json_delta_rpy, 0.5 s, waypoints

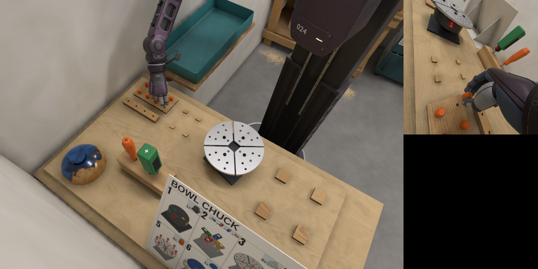R 476 -281 72, 0 0 -100, 58 81 0, 10, tips 13 28 104, 20 51 105, 6 50 105, -8 35 50, -18 34 46. Base. Camera 782 265 854, -35 -38 -86, -75 66 2

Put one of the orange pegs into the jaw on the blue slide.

{"arm": {"position": {"x": -4.1, "y": 103.6, "z": 61.6}, "rotation": {"roll": 0.1, "pitch": 0.1, "yaw": 0.0}, "grip": 0.00, "thumb": {"thumb_x": 1.0, "thumb_y": 8.0, "thumb_z": -2.0}, "index": {"index_x": -1.0, "index_y": -3.4, "index_z": -1.0}, "middle": {"middle_x": -0.9, "middle_y": -4.1, "middle_z": -1.4}, "ring": {"ring_x": 0.0, "ring_y": 1.0, "ring_z": -1.2}, "little": {"little_x": 0.6, "little_y": 1.0, "little_z": -1.7}}, "base": {"forward": -0.1, "left": 0.1, "turn_left": 0.0}}
